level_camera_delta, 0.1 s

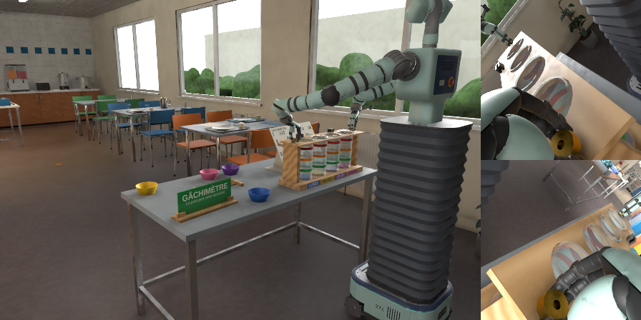R 689 358 2142, 1 100 0, -65 1 -76, 21, tips 12 21 104, 18 56 105, 3 54 105. L 279 359 1804, 0 100 0, -81 0 -58, 21, tips 13 -23 104, 18 -57 105, 3 -57 105. Base. Camera 621, 0 25 97, 100 1 0

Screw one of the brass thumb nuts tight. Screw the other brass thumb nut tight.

R500500500500545501485t503515496i500492498m501498499 L501499502499546500485t501485495i499510497m500505498 B500500500
